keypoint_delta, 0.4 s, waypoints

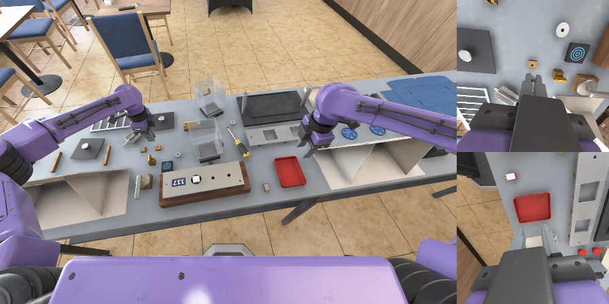R 253 498 330, 0 100 1, -18 -1 98, 34. L -321 593 454, -1 100 -1, 8 0 -100, 8. Base. Head 0 57. Camera 682, 0 84 54, 100 0 0

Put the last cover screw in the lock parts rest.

R500500500 L501539499500501509501501493 B500500500 E500500
